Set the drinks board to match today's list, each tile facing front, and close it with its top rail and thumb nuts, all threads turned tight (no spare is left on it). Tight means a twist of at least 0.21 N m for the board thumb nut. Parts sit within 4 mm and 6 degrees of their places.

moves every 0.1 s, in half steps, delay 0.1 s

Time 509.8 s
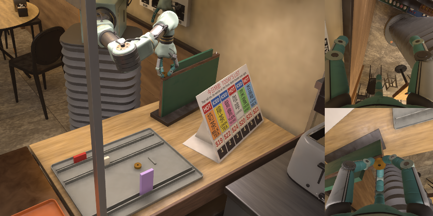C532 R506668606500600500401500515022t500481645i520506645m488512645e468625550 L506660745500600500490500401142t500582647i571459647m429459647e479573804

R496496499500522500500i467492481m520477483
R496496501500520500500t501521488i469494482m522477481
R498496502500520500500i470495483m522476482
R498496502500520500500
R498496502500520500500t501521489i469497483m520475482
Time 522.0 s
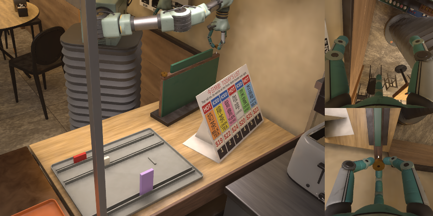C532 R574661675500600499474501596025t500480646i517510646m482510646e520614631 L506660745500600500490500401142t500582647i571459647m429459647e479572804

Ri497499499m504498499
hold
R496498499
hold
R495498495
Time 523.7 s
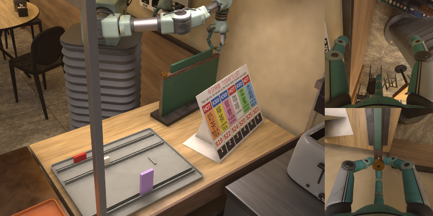C532 R574664675501600500473500596025t500479646i518510646m482510646e520616629 L506660745500600500490500401142t500582647i571459647m429459647e479573804

R496510497500458500500
R496510497500452500500
R496508497500448500500
R496508497500448500500
R496510497500448500500
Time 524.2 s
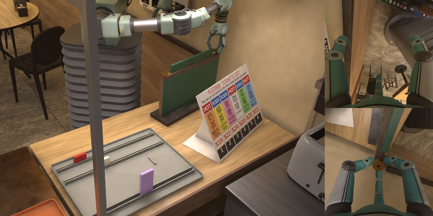C532 R574666675501600500450500587025t500479647i518510646m482511646e520617628 L506660745500600500490500401142t500582647i571459647m429459647e479573804

R496508497500458500500
R496504497500472500500
Rt500503499
Ri496497498m505497497
Rm506498497
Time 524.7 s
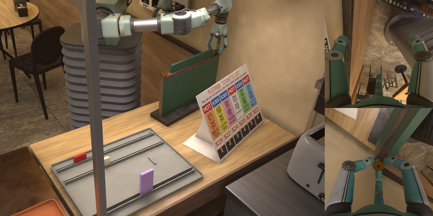C532 R574667675500600500430500571025t500479647i517510646m482510646e520617628 L506660745500600500490500401142t500582647i571459647m429459647e479573804

Rt500504498
hold
R496500497500526500500t500507497i493495496m510495495
R496500499500566500500t500508496i490493495m513494494
R496500499500604500500t500509497m513493494e502522513
R496500499500628500500t500507497i491496496m510494495
R496500497500638500500t500505498i492497497m508494496
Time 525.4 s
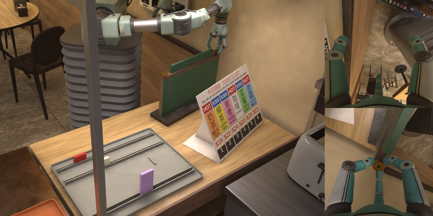C532 R574668675500600500449500586023t500480646i518509645m483511645e520618629 L506660745500600500490500401142t500582647i571459647m429459647e479572804

R496498497500642500500t500506498i491497497
R496500497500616500500t500503499i496498498m504497498
R496500497500576500500t500499500i500499500m501500500e500506510
R496500497500538500500t500498500i501500500m499501500
Rt500497500i502501500m498501500
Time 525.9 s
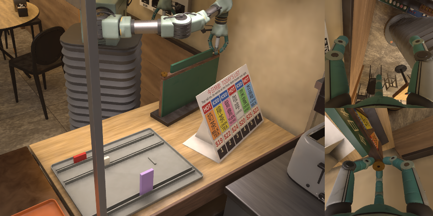C532 R574668675500600500528500596025t500480646i518509645m483512645e521621630 L506660745500600500490500401142t500582647i571459647m429459647e479573804

Rt500497500i503502500m497501500
hold
hold
Rt500498500i502502500m498500500
R496486497500476500500i501502501m498500501
R496470497500438500500t500498500i501503501m498500501
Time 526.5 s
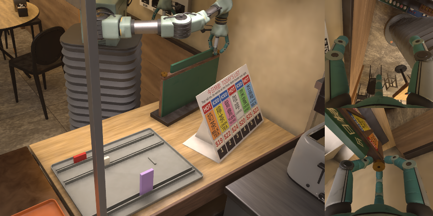C532 R574668675500600500534500594032t500476646i522511646m480513645e521621630 L506660745500600500490500401142t500582647i571459647m429459647e479573804

R496450497500398500500i501502501m498500501
R494434497502372500500i500501500m499500500
R494438497502360500500t500508500i492496500m507495500
R494456497500354500500t500511500i490494500m510494500
R496478497500352498500t500511500i490494500m510494500
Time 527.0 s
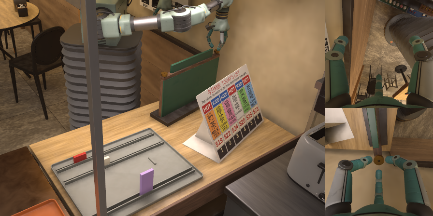C532 R574660675500600500475500597034t500475646i522513647m478513646e520613630 L506660745500600500490500401142t500582647i571459647m429459647e479573804

R496492499500352500500t500501500i498499499m502499499
R496496497500352500500t500504498i494496497m506497497
R496498497500354500500t500503500i496498500m504498500
R496496497500354500500i497498501m502499501
R496496497502354500500m501499501
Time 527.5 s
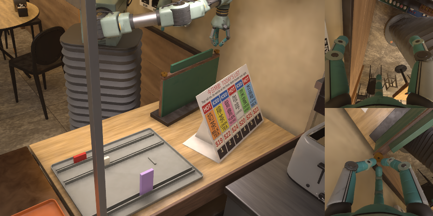C532 R574657675500600500406500534011t500486645i511506645m489507645e519608631 L506660745500600500490500401142t500582647i571459647m429459647e479573804

R496496497502352500500t500501500i498499499m502499499
R496498497502352500500t500505498i492496496m508495496
R496504497500352498500t500501499i497498498m502499499
R496516497500352498500t500505498i494496497m506497497e504510503
R494528497500352500500t500507497i491495495m509495495
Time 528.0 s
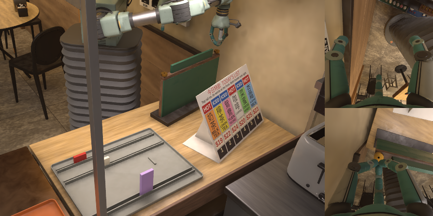C532 R574657675499600500413500450002t500489645i507504645m493504644e518605631 L506660745500600500490500401142t500582647i571459647m429459647e479573804

R494534497500354500500
R496532497500380500500t500496502i503503502m496503502
R496528497500422500500t500497502i504503502
R496520497m497503502
hold
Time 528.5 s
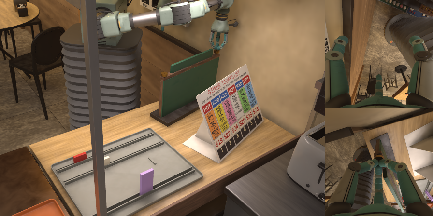C532 R574663675500600500491500400003t500489646i508504645m492505645e519607630 L506660745500600500490500401142t500582647i571459647m429459647e479573804

R494508497
Ri501500501
Rt500498501m499500501
Ri502501501
hold
R494508497500530500500t500498502
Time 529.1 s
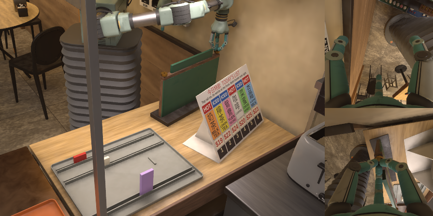C532 R574664675500600500498500400005t500489646i509505646m491505646e519607630 L506660745500600500490500401142t500582647i571459647m429459647e479573804

R494510497500576500500i502501502
R496510497500618500500t500497502m498500502
R496510497500646502500
R496510497500658502500i502502502
R496510497500662502500e504530503
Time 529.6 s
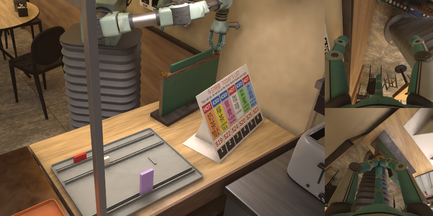C532 R574664675500600500444500417005t500489647i510504646m491505647e519608630 L506660745500600500490500401142t500582647i571459647m429459647e479573804

R496510497500662500500t500497501m497501501e506530501
R497510495500662500500i502503501
R497510495500664500500i502504501m497502501
R497510495500664500500
R497510495502664502500t500497502i502505502
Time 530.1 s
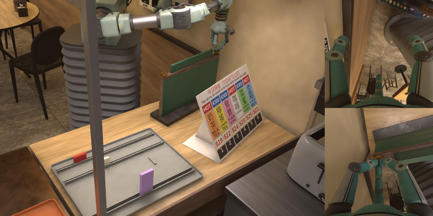C532 R574664675501600500400501496005t500489646i510504646m491505646e520611629 L506660745500600500490500401142t500582647i571459647m429459647e479572804

R495510495502664502500m497502502
R495510495502664502500t500496502
R495510495500664502500m497502502
R494510497500664502500i503504502m497503502
R494510497500664502500e504532513
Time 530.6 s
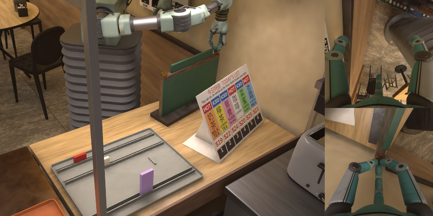C532 R574664675501600500456500590006t500489646i509506646m490505647e520614629 L506660745500600500490500401142t500582647i571459647m429459647e479572804

R494510497500664502500
R494510497500664502500
R494506497500634502500
R494500497500588500500t500495502i504503502
R494496497500516500500
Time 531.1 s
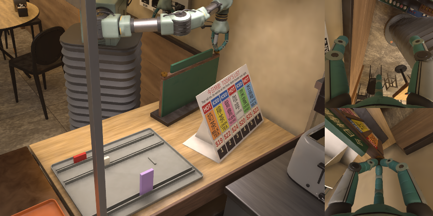C532 R574664675500600499552500586007t500489647i509506647m490506647e521618630 L506660745500600500490500401142t500582647i571459647m429459647e479573804

R494496499500446500500
R494496497500390500500t500501500m497501501
R494498497500360500500t500503498i503500501
R496498497500346500500t500504498m499501500
R496498497500342502500
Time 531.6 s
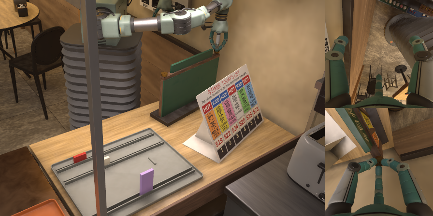C532 R574663675501600500510500600012t500487647i511509648m488507648e520616630 L506660745500600500490500401142t500582647i571459647m429459647e479573804

R496498497500342502500i501498500m501500499
R496498497500340500500i501498500
R496498497502340500500i499498499m502499499
R496496497502340500500i498499499
R496496497500340500500i497498499
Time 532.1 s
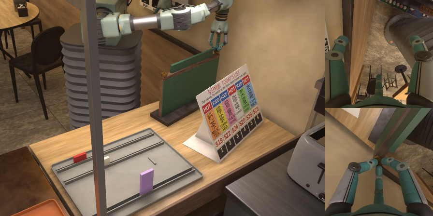C532 R574664675500600500419500558010t500488646i513507648m489507647e520612629 L506660745500600500490500401142t500582647i571459647m429459647e479573804

R496498497500340500500i497498499
R496498497500340500500i497497499
R496498497500340500500i499499499
R496498497502340500500
R496496497502340500500
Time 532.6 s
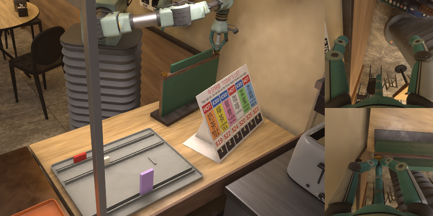C532 R574664675499600500409499458007t500489646i510505646m490506647e519609630 L506660745500600500490500401142t500582647i571459647m429459647e479573804

R496496497502340500500
R496498497500340498500
R496502499500368498500
R496510499500414500500
R496510497
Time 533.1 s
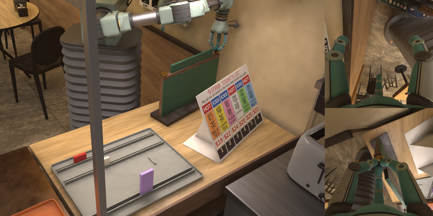C532 R574664675500600500485500401007t500489646i510505646m490506646e519606630 L506660745500600500490500401142t500582647i571459647m429459647e479573804

R496510497500484500500
hold
Rt500499501i500501501
hold
Rm501501501
Ri501501501
R496510497500530500500e506520503
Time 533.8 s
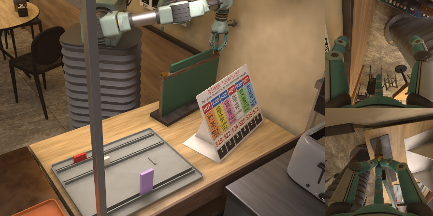C532 R574664675500600500498500400006t500489646i509506646m490506646e519606631 L506660745500600500490500401142t500582647i571459647m429459647e479573804

R496510497500576500500t500498501
R496512497500618500500
R497512495500646502500
R497512495500656502500
R497512495500662502500t500498501
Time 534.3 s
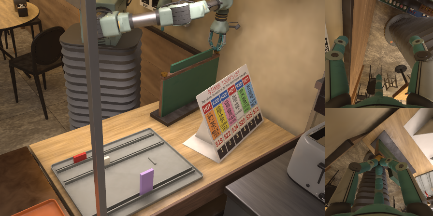C532 R574664675500600500444500417006t500489646i510505646m491506646e519608630 L506660745500600500490500401142t500582647i571459647m429459647e479572804

R497512495500662500500t500498501
R497512495500664500500i500503501m499501501
R495512495500664500500
R495512495500664502500e505532505
R495512495500664502500t500498501
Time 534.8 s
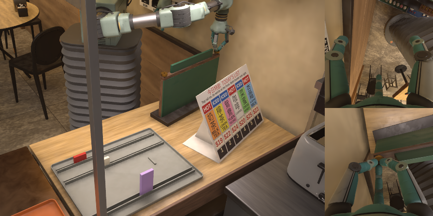C532 R574664675501600500400501507006t500489647i510505646m491505646e519610630 L506660745500600500490500401142t500582647i571459647m429459647e479572804

R495512495502664502500i501504501m499502501
R495512495502664502500
R493512495502664502500
R493512495500664502500
R492512497500664502500m499502501
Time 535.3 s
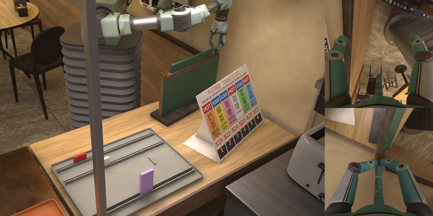C532 R574664675501600500456500590006t500489646i509506646m490505647e520614629 L506660745500600500490500401142t500582647i571459647m429459647e479572804

R492512497500664502500
R492512497502664502500m499502501
R492506497502634502500t500497501i502503502
R494500499502588502500i502502502
R494496499500518502500
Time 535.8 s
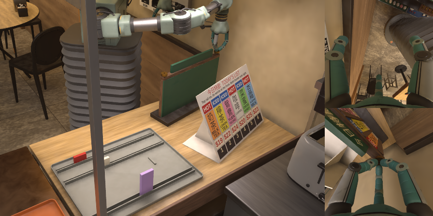C532 R574664675501600500552499586007t500489646i509507646m490507647e520616629 L506660745500600500490500401142t500582647i571459647m429459647e479572804

R494496499500446502500m499500501
R496498497500392502500t500499501e497490508
R496498497500360500500t500501500i503501501m499499500
R496498497500346500500t500502499i503499501
R494498497500342500500
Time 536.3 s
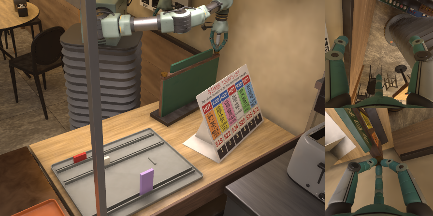C532 R574664675500600500510500599009t500487647i509509647m489506647e520615630 L506660745500600500490500401142t500582647i571459647m429459647e479573804

R494498497500340500500i503498500m501500499
R497498495500340500500
R497498495500340500500i502498500
R496498497500340500500e499492508
R496498497500340500500i500499500
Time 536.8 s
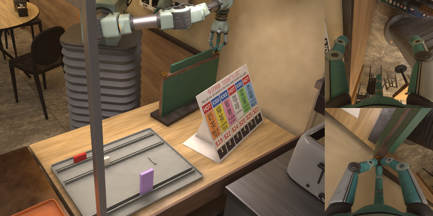C532 R574664675500600500419500558008t500488646i511506647m490506646e520611629 L506660745500600500490500401142t500582647i571459647m429459647e479573804

R496498499500340500500
R496498497500340500500i499499499
R496498497502340500500
R496498497502340500500
R496496497502338500500i499500500
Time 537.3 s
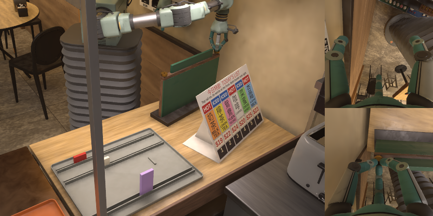C532 R574664675500600500405500468007t500488646i511505647m490506646e519609630 L506660745500600500490500401142t500582647i571459647m429459647e479573804

R496496497500338500500
R496498497500340498500
R496502499500370500500
R496510499500414500500
R496510497
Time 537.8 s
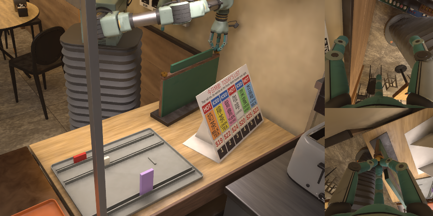C532 R574664675500600500479500402007t500488646i510505646m490506646e519606630 L506660745500600500490500401142t500582647i571459647m429459647e479573804

hold
R494510497
Rt500500501i502500501m500500501
hold
hold
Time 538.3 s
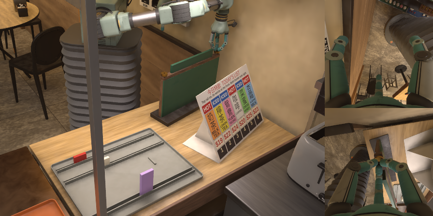C532 R574664675500600500498500400006t500489646i509506646m490506646e519606631 L506660745500600500490500401142t500582647i571459647m429459647e479573804

R494512497500508500500
R496512497500548500500
R496512497500594500500t500499501e506522503
R496512497500632502500m499499501e505526505
R496512497500652502500m498499501e506530503
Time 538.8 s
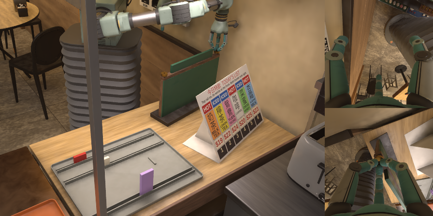C532 R574664675500600500472500404006t500489647i510506647m491506646e519607630 L506660745500600500490500401142t500582647i571459647m429459647e479573804

R496512497500660502500
R497512495500662500500t500498501
R497512495500662500500m497498501
R497512495500664500500
R497512495500664502500
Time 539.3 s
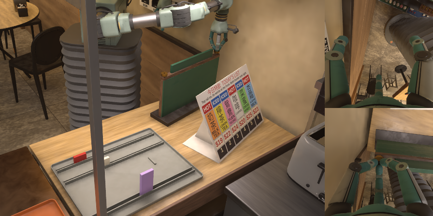C532 R574664675501600500404501473006t500489647i510505647m491506647e519610629 L506660745500600500490500401142t500582647i571459647m429459647e479572804

R497512495502664502500t500498500m497499500
R495512495502664502500m496499500
R495512495500664502500
R495512495500664502500
R495510495500664502500i502502501m498500501e504532509
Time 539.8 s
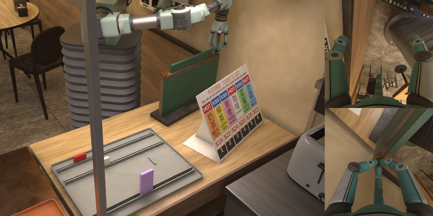C532 R574664675501600500429500571006t500488646i509505646m489505646e520612629 L506660745500600500490500401142t500582647i571459647m429459647e479572804

R495510495500664502500t500501499i498499499m502500499
R495510495500664502500t500504498i494497497m507497497
R495510495502664502500t500507497i491495495m510495495
R497508495500656500500t500507497i490495494m510494494
R496500497500616500500m508495495
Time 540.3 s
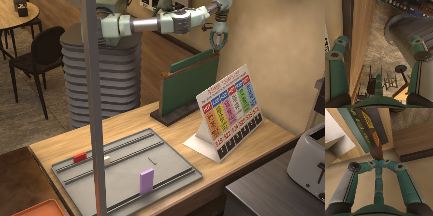C532 R574665675500600500526500596000t500492644i506503644m493504644e520616630 L506660745500600500490500401142t500582647i571459647m429459647e479573804

R496494499500564500500i492496496m507496496
R496492499500486500500t500503499i493497497m506497497
R494492499500422500500i494497497
R494492497500376500500t500496502i504503502m497502502
R494496497500354500500m497502502
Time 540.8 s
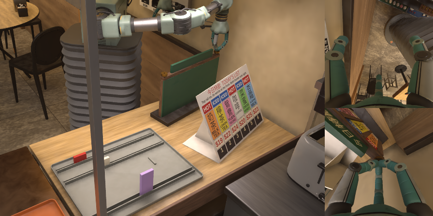C532 R574664675500600499540500592000t500492645i506503645m493504644e520617630 L506660745500600500490500401142t500582647i571459647m429459647e479573804

R496496497502344500500t500497502m497502502
R496498497502340500500i502501501
R496498497500340500500
R496498497500340500500e499490508
R496498497500340500500
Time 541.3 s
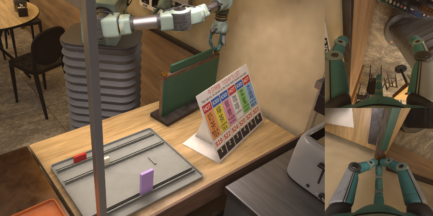C532 R574664675500600500443500582006t500489647i510506646m490506646e520613629 L506660745500600500490500401142t500582647i571459647m429459647e479573804

R496498497500340500500
R496498497500340500500
R496498497500340500500
R496498497500340500500
R496498497500340500500
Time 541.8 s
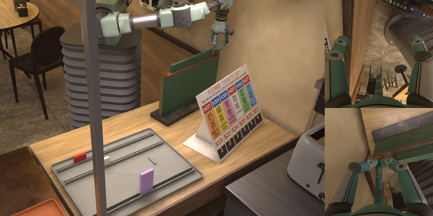C532 R574664675500600500400500491006t500489647i510506646m490506646e519610630 L506660745500600500490500401142t500582647i571459647m429459647e479573804

R496498499502340500500
R496498499502340500500
R496498499502340500500
R496498497500346500500
R496504497500386500500
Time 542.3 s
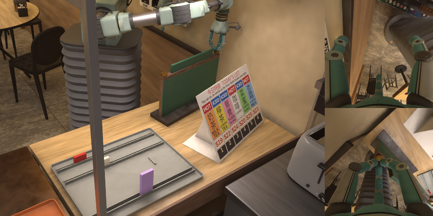C532 R574664675499600500458500409006t500489647i510506646m490506646e519607630 L506660745500600500490500401142t500582647i571459647m429459647e479573804

R496510497500432500500t500499500
R494512497500470500500
hold
hold
hold
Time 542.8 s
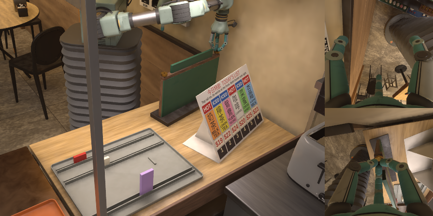C532 R574664675500600500497500400006t500489646i510506646m490505646e519606630 L506660745500600500490500401142t500582647i571459647m429459647e479572804

hold
R496510497500548500500e506522503
R496510497500594500500t500498501i501500501m499501501
R496510497500634500500m499501501
R496510497502652502500
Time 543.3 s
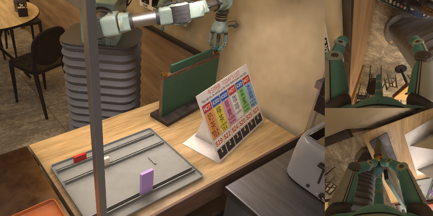C532 R574664675500600500473500404006t500489646i510505646m491505646e519607630 L506660745500600500490500401142t500582647i571459647m429459647e479573804

R496512497502660502500
R496512497502664500500t500498502
R496512497500664500500m498502502
R496512497500664502500i501501502
R497512495500664502500
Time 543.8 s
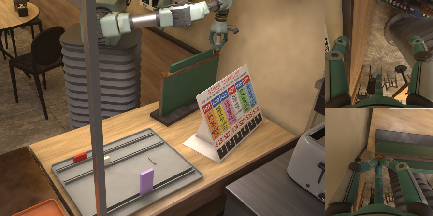C532 R574664675501600501404501473006t500489647i510505646m491505646e519609629 L506660745500600500490500401142t500582647i571459647m429459647e479573804

R497512495500664502500e505528507
R497512495500664502500i501502501e503530505
R495512495500664502500e505534505
R495512495502664502500m498503501
R495512495502664502500t500497501
